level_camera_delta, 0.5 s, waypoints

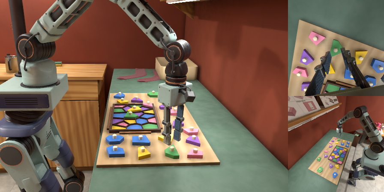R 101 396 750, 0 100 0, -78 0 -63, 34. Base. Camera 477, 1 32 95, 100 -2 0

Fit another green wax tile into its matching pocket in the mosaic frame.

R501524500499500499500 B500500500
